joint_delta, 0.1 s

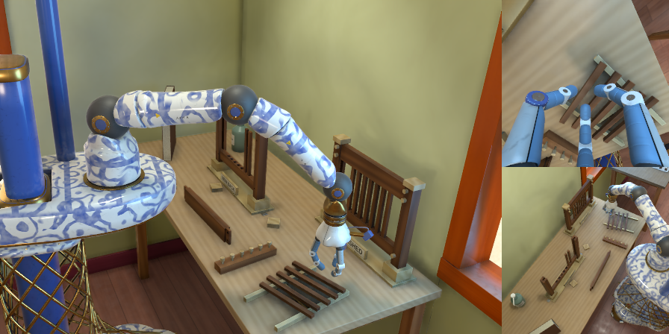R joints 28 73 3 61 -2 44 124, 599 -261 766, 4 1 -100, -86 -50 -4, 30, tips 0 -23 146, 20 12 147, -20 11 146. Torso joints 591. Base. Camera -12 -1296 1635, 30 85 -44, 95 -32 4

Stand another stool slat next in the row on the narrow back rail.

R500538486437501542508499t500500499i500500500m501500500 B500500500
